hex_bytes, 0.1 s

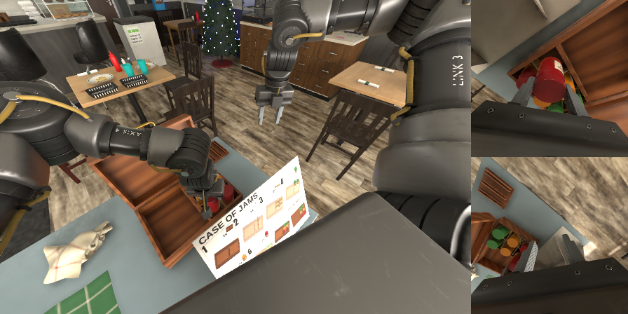R 121 342 479, 0 100 -1, 100 1 9, 50. L -91 522 268, 1 98 20, -100 0 4, 57. Base. Head -26 49. Camera 673, 0 75 66, 100 0 0

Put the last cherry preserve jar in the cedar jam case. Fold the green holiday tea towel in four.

8008008008008008008AB81580086280080080092E800800800800800
